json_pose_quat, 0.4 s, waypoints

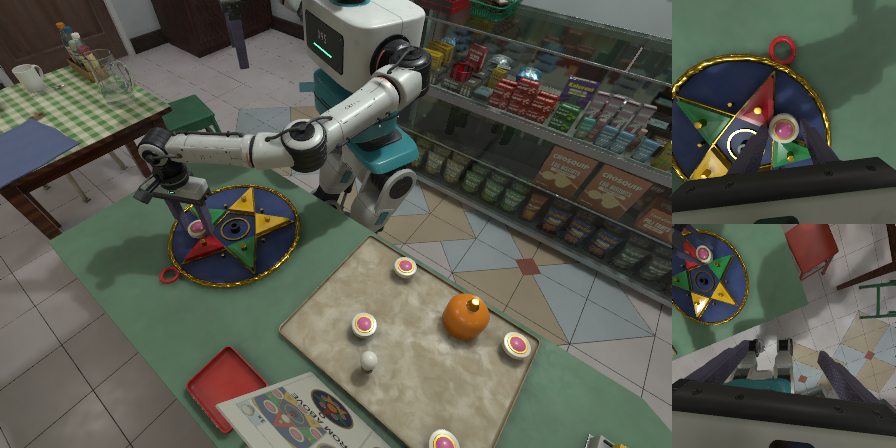R 332 -138 321, 0 0 -100, -17 -99 0, 128. L 608 149 41, 0 0 -100, 74 -68 0, 59. Base. Camera 568 815 731, -32 -55 -77, -87 49 1
{"right": {"position": [0.332, -0.138, 0.321], "rotation": [0.001, -0.997, 0.083, 0.000], "gripper": 0.128}, "left": {"position": [0.608, 0.149, 0.041], "rotation": [0.000, -0.916, -0.401, 0.000], "gripper": 0.059}, "base": [0.000, 0.000, 0.000]}

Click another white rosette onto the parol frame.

{"left": {"position": [0.608, 0.150, 0.055], "rotation": [-0.001, -0.916, -0.402, 0.000], "gripper": 0.070}}
